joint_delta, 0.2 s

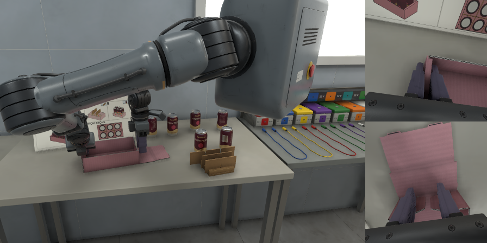R joints 87 -2 -112 79 -67 1 114, 455 47 39, 0 0 -100, -84 54 0, 41. L joints 67 52 -98 92 -19 -14 -97, 611 209 37, 58 -38 -72, -55 -84 0, 13. Torso joints 579. Base. Camera -229 675 511, 56 -74 -36, -79 -61 2

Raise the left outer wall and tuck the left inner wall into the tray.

R502540506564496480519491 L492497495493509501493487
